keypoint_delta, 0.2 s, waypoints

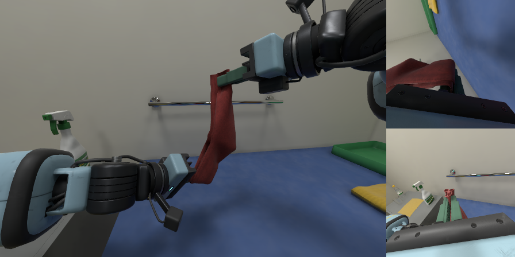R 70 -5 318, -63 26 73, 77 6 64, 5. L 24 227 310, 75 32 58, -52 82 21, 4. Base. Head -8 18. Camera 375, 0 31 95, 100 0 0

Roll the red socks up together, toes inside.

R495502499502504500494505494 L505504496495480516495498507 B500500500 E500502
